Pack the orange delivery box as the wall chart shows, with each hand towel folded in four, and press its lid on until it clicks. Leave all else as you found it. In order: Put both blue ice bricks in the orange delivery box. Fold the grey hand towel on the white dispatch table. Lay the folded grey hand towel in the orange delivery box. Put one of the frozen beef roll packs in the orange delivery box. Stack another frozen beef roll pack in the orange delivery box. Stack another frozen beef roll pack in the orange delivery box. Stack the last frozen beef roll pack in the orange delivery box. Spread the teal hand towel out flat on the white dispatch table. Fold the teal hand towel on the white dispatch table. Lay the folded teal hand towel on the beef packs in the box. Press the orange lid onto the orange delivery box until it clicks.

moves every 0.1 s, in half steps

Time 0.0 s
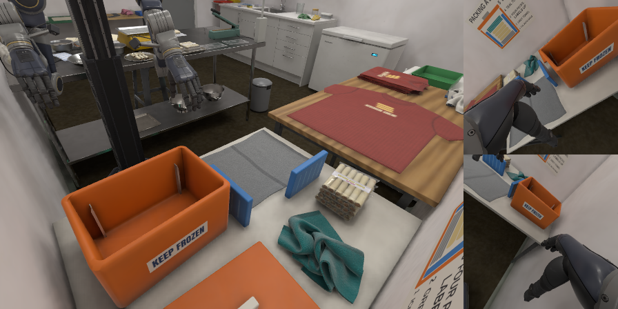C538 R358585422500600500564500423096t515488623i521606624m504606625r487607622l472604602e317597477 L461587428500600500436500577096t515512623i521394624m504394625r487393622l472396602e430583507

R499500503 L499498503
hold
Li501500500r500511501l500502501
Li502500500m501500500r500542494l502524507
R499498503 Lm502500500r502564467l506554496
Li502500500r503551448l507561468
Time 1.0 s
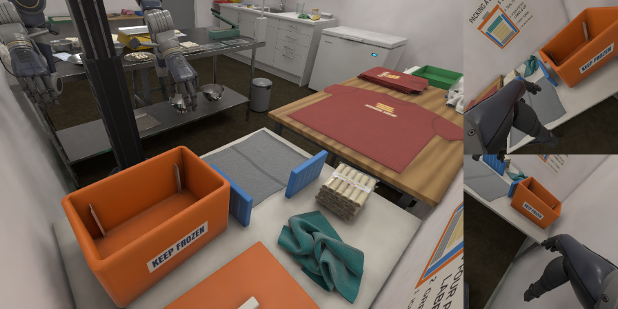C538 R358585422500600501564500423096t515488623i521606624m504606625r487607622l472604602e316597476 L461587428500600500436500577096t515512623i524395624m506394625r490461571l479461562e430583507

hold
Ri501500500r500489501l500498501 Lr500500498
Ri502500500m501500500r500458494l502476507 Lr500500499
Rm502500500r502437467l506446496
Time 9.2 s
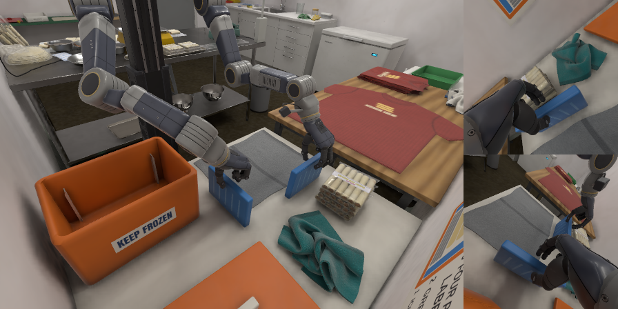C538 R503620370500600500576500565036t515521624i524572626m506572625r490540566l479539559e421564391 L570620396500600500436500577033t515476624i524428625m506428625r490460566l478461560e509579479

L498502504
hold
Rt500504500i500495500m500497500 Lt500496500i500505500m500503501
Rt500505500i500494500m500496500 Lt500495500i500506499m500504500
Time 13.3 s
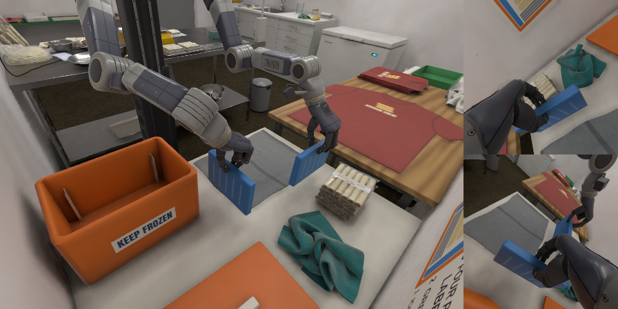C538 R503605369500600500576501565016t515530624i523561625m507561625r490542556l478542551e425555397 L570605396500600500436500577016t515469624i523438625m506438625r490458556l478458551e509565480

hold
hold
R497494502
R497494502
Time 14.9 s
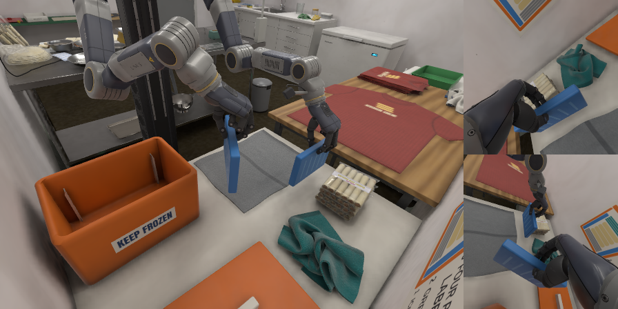C538 R503577369500600500600500507016t515530624i523561625m507561625r490542556l478542551e418561400 L570605396500600500436499577016t515469624i523438625m506438625r490458556l478458551e509565480

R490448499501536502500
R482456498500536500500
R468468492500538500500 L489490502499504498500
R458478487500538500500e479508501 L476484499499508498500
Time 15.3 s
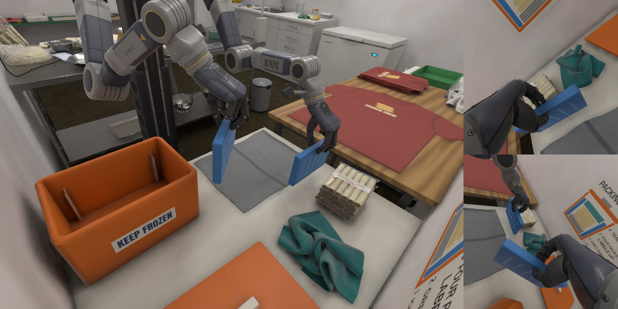C538 R498569367500600501598500478016t515530624i523561625m507561625r490542556l478542551e417562401 L569605396500600500437500578016t515469624i523438625m506438625r490458556l478458551e508565480

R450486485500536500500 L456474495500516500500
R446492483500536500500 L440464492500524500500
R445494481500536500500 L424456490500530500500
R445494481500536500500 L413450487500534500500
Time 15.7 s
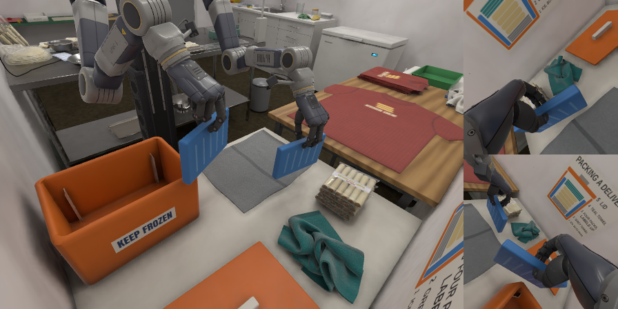C538 R486569363501600501588500452016t515530624i523561625m507561625r490542556l478542551e411566403 L555597393501600500453500588016t515469624i523438625m506438625r490458556l478458551e505567481

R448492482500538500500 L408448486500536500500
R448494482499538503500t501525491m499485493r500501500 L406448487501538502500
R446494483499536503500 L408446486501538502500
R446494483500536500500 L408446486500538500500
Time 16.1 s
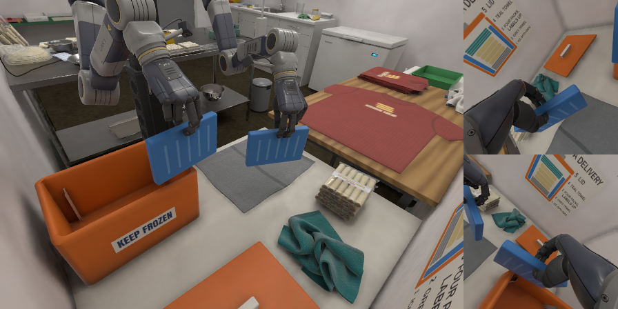C538 R475568358500600501571500429016t515529624i523561625m507561625r490543556l478542551e408569406 L534587389500600500480500598016t515469624i523438625m506438625r490458556l478458551e503568480

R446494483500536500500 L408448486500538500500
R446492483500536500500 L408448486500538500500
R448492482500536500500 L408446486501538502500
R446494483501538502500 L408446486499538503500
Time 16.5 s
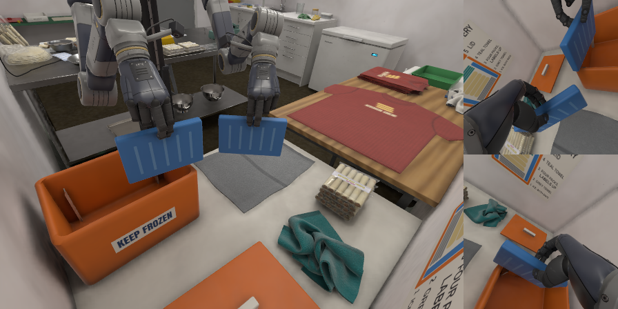C538 R463568354501600501548500412016t515529624i523561625m507561625r490543556l478542551e405571409 L514576386501600500510499600016t515469624i523438625m506438625r490458556l478458551e501565475

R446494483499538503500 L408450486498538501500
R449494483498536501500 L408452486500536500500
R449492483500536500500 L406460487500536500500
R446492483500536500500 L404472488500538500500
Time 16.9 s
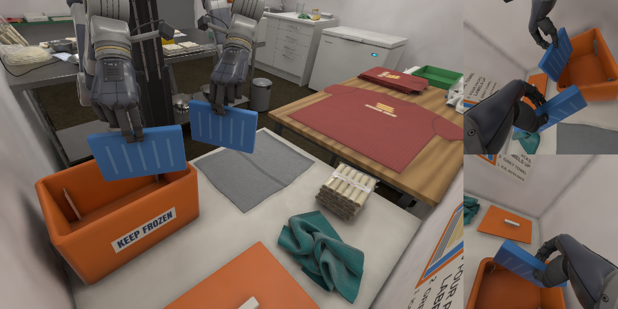C538 R451567349501600501521501402016t515529624i523561625m507561625r490543556l478542551e404571410 L493567382501600500537499593016t514469624i523438625m506438625r490458556l478458551e499560468

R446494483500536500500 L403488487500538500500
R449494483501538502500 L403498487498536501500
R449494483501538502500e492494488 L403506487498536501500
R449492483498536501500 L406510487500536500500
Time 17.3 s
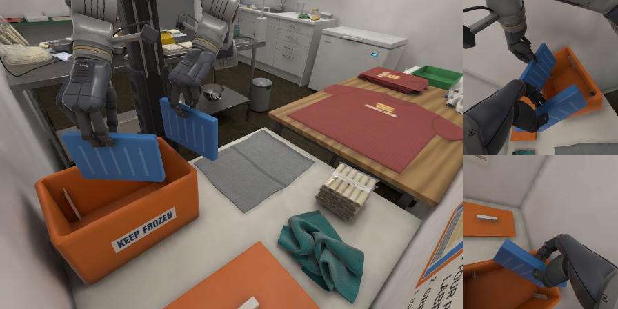C538 R439567344501600501493501400016t515529624i523561625m507561625r490543556l478542551e403571409 L471568378501600500562499578016t514469624i523438625m506438625r490458556l478458551e494557463

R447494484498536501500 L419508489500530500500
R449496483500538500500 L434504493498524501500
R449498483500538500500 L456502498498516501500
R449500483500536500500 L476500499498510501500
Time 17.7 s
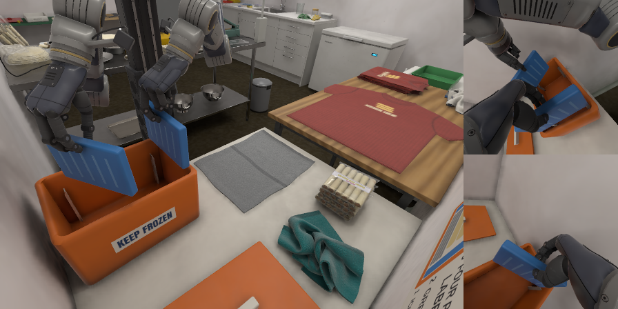C538 R428567339501600501465501406016t515529624i523561625m507561625r490543556l478542551e402570408 L458570376501600500574499567016t514469624i523438625m506438625r490458556l478458551e489554459

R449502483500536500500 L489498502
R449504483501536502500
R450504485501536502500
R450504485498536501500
